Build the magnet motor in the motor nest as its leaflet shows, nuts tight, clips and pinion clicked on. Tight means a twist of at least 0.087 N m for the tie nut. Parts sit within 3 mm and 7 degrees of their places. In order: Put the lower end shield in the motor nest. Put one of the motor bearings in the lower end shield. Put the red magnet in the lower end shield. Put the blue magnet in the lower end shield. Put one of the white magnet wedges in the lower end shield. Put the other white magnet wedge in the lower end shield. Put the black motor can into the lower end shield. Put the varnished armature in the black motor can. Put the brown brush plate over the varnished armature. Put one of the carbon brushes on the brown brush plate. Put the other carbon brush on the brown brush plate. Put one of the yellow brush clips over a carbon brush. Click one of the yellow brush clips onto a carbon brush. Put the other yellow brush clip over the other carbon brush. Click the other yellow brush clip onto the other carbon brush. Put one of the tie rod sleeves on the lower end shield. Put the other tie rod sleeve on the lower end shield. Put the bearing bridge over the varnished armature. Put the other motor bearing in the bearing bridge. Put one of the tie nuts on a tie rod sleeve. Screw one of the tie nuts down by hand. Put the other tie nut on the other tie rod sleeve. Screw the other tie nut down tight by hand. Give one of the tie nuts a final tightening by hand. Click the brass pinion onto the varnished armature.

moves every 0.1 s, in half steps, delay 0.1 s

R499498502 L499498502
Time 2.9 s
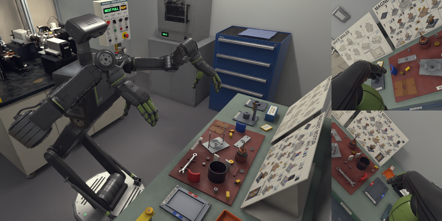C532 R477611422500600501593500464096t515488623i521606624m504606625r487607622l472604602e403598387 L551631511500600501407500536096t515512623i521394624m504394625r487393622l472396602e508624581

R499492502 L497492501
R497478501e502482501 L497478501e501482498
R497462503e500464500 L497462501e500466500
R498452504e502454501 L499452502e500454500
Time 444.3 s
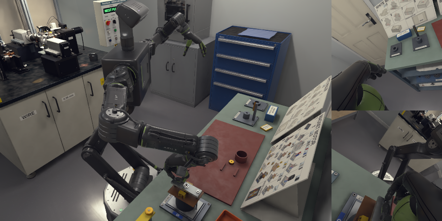C532 R510663396502600501430501572000t518535606i519556608m507544569r491540561l479540555e460603397 L544616594499600500401499515096t515512623i521394624m504394625r487393622l472396602e494603660

R501500498498608499500m500500497r499501497l500500498
R501500498498608499500
R499500497501608498500m500500497l500501498
R500500496501608498500e404524518
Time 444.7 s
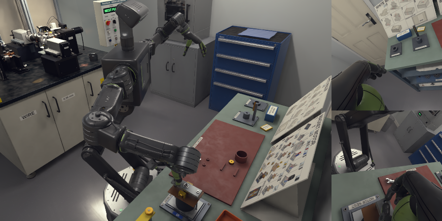C532 R510663395501600500502500600000t518535606i519555608m507544565r490541558l479540553e446606397 L544616594499600500401499515096t515512623i521394624m504394625r487393622l472396602e494603660

R497500497500608500500m500501498r500501499
R497500497500608500500e403528531
R497500497500606500500
R496500498499602497500r500502499
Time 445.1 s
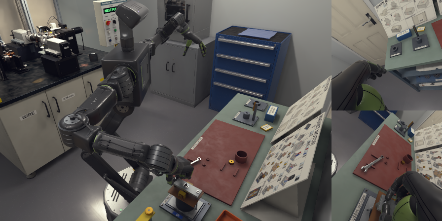C532 R510663394501600501574499568000t518535606i519555608m507545563r490541557l478541551e426611401 L544616594499600500401499515096t515512623i521394624m504394625r487393622l472396602e495604660

R494500498498596499500
R496500500498588499500e451490525
R496500500498580499500
R496502500500578500500e483496510
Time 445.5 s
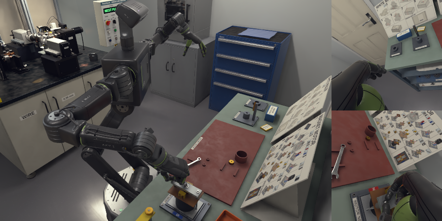C532 R510663394501600501600499503000t518535606i519555608m507545563r490543556l478541551e413610407 L544616594499600500401499515096t515512623i521394624m504394625r487393622l472396602e495604660

R495502502499580502500e497508503
R495502502499582502500
R495500502497586501500
R495500502497594501500e548500474
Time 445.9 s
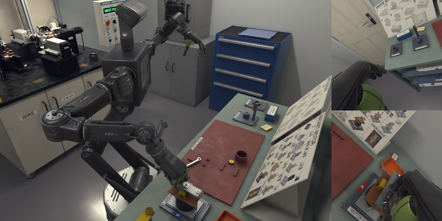C532 R509663394501600502585500447000t518535606i519555608m507545563r490543556l478541551e412610408 L544616594499600500401499515096t515512623i521394624m504394625r487393622l472396602e495604660

R495500502499600502500
R497500503499604502500
R496500505499606502500
R496500505499608502500
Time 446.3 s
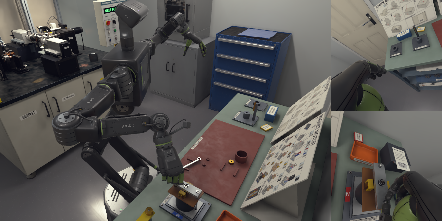C532 R509663394502600502528502404000t518535606i519555608m507545563r490543556l478541551e426609401 L544616594499600500401499515096t515512623i521394624m504394625r487393622l472396602e495604660

R498500506498608504500
R498500506498608504500
R500500506499608502500
R500500504501606503500
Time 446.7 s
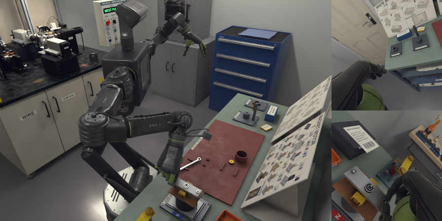C532 R508664395503600502450503413000t518535606i519555608m507545563r490543556l478541551e447606397 L544616594499600500401499515096t515512623i521394624m504394625r487393622l472396602e495604660

R500500504501590503500
R501498503499552502500
hold
hold
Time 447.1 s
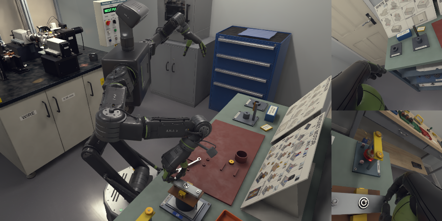C532 R509664396502600501409502459000t517535606i519555608m507545563r490543556l478541551e459603397 L544616594499600500401499515096t515512623i521394624m504394625r487393622l472396602e495604660

R499500502t501506498i502493496l500501500
Rt500503499i500497498
Rt500499500i500501500l500499500
R500500500500494500500t499497500i499503500l500499500
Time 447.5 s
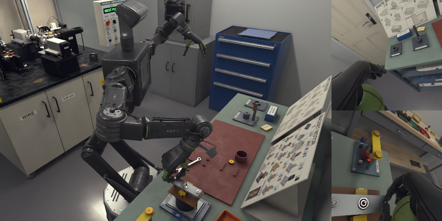C532 R509664396502600501409502459000t518535606i519555608m507545563r490543556l478542551e459602397 L544616594499600500401499515096t515512623i521394624m504394625r487393622l472396602e495604660

R500500500500458500500t500494502i499505500
R498498499501420498500t500497500
R496496498501402498500i499504500m500500502r500499501l501500501
R496496498500398500500t500501499m500499506r500500503l501498503
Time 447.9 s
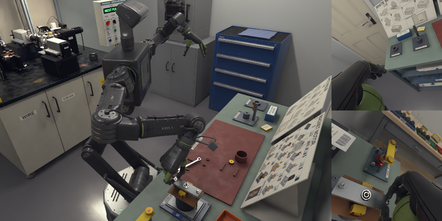C532 R509664395502600502432503427007t517531607i518560608m507545563r490543556l478541551e455604397 L545616594499600500401499515096t515512623i521394624m504394625r487393622l472396602e495604660

R496498498500398500500t500501500r500499505l501499505
R499500497500398500500m499500506r500497505l500499504e402536517
R499498497498398499500m499500506r500498505
R501498498501398498500m500500502r500499504l500500502
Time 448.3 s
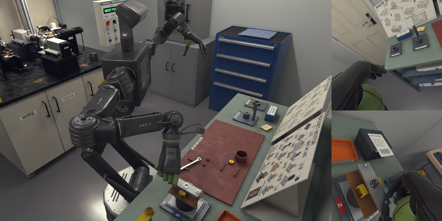C532 R509664395501600502501502400006t517532606i518562608m506544570r490541561l478539556e437609398 L544616594499600500401499515096t515512623i521394624m504394625r487393622l472396602e495604660

R501500498501396498500i500500499m500500502e398534542
R503500499501398498500m500500502r500500502l501500502
R502500501501400498500r500500502
R500500500501402498500l500500502e456474523
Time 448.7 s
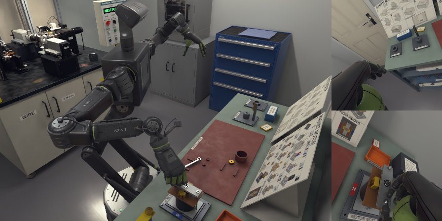C532 R509663394500600501570501428006t517532606i518563608m506543573r490540565l479539558e417616406 L544616594499600500401499515096t515512623i521394624m504394625r487393622l472396602e495604660

R503498499501410498500e477448508
R503498499502420496500l500500501e497442497
R504498500503424497500
R504498500501424498500
